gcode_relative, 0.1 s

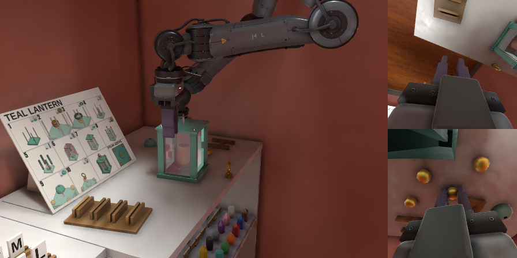R 385 -130 25, 0 0 -100, 94 34 1, 24. L 201 291 244, 0 0 -100, 22 -98 0, 24. Base. Camera -208 1074 522, 39 -87 -30, -91 -40 0

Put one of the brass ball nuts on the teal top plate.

T1 G91 G1 X-0.2 Y0.6 Z22.8 A0.0 B0.0 C0.0 S14.2
